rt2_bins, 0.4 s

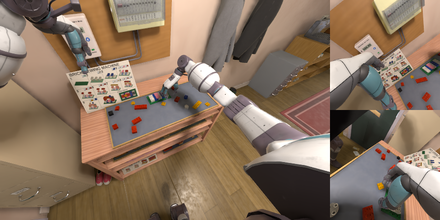R 753 -278 864, 1 -1 -100, -9 100 -1, 46, tips 21 24 153, 34 91 155, 9 92 154. L 688 129 1249, 0 0 -100, -100 0 0, 119, tips 22 14 152, 30 -130 154, 6 -130 154. Camera 150 -25 1497, 59 -21 -78, -33 -94 0

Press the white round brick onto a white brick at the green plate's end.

0 101 102 127 128 128 130 166 128 131 128 128 126 128 128 126 128 128 128 128 128 128 128 0 128 128 128 128 128 128 128 128 128
